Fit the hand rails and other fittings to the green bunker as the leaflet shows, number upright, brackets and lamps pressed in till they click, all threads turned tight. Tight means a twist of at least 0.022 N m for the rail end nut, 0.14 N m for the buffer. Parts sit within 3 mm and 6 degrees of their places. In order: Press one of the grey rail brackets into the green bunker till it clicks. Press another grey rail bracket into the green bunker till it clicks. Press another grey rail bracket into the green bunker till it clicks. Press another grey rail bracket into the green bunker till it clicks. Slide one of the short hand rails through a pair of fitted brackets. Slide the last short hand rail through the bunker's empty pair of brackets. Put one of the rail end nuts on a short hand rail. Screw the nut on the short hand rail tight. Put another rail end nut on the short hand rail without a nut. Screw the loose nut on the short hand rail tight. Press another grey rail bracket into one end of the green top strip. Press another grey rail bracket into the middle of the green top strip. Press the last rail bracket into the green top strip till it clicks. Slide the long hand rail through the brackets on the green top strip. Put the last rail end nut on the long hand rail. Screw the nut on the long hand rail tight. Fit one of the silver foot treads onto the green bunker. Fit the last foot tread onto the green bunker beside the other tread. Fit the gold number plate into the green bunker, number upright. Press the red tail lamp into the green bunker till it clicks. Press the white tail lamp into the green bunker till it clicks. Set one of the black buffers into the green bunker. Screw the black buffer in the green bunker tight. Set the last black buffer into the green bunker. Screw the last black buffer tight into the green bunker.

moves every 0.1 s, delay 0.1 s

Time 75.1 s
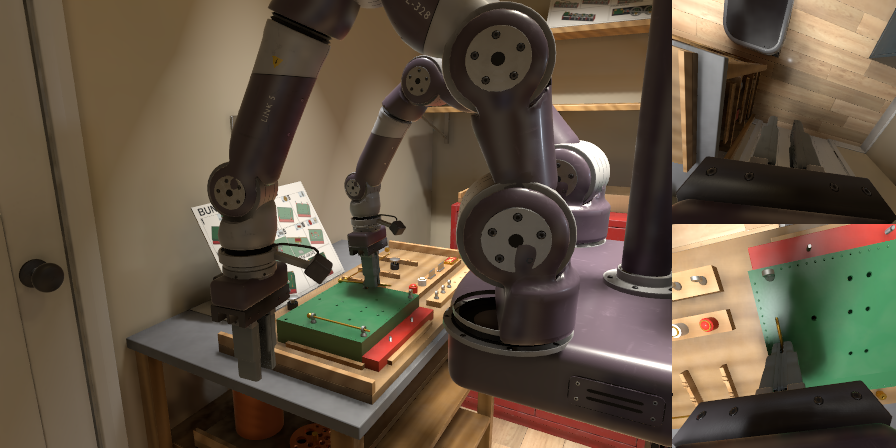C514 R520603514507600496446500416002e548490489 L475581387501600500455500411020e510464376

R506500495503500505500
R504500497
hold
R500499500500500501500
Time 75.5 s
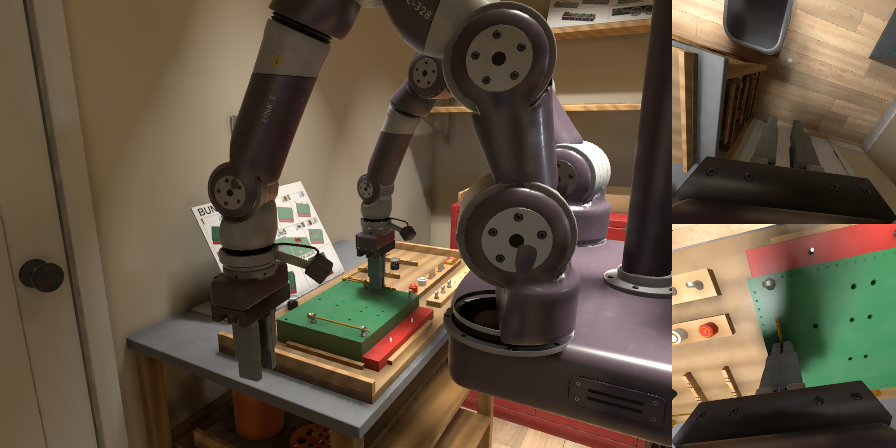C514 R523603513500600500446500416002e550487487 L475581386501600500455500411020e510464376

hold
R501499499
hold
R505499496
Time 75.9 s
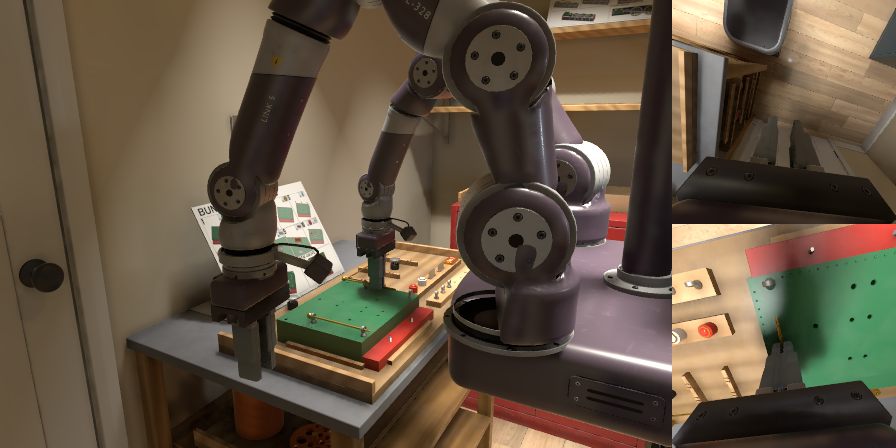C514 R522603513499600500446500416002e551487487 L475581386501600500455500411020e510464376

R510499493
R514499490
R515499489
R512499492
